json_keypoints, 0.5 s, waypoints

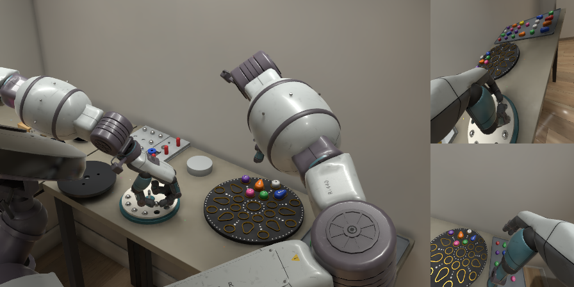R 791 27 278, 0 0 -100, 100 0 0, 119, tips 21 -14 152, 30 130 154, 6 130 155. L 572 257 47, -7 3 -100, -93 36 8, 1, tips 24 -43 133, 27 -73 135, 9 -55 81. Camera 20 -719 962, 51 67 -54, 80 -60 2
{"right": {"points": [791.3, 27.0, 398.4, 721.6, 27.0, 278.5, 860.6, 26.9, 278.2], "thumb": [21.3, -13.5, 151.9], "index": [29.9, 129.6, 153.6], "middle": [5.7, 130.3, 154.5]}, "left": {"points": [581.0, 253.6, 166.4, 562.5, 260.7, 47.5, 581.9, 253.1, 45.9], "thumb": [24.1, -42.8, 132.8], "index": [26.8, -73.0, 135.1], "middle": [9.0, -55.2, 81.0]}}

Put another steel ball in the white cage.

{"right": {"points": [790.9, 27.1, 399.1, 721.3, 27.2, 279.2, 860.3, 27.0, 279.0]}, "left": {"points": [580.6, 254.0, 164.5, 562.7, 260.6, 45.6, 581.3, 253.2, 44.1], "thumb": [24.1, -43.8, 132.8], "index": [27.9, -70.3, 133.6], "middle": [9.0, -54.1, 84.6]}}
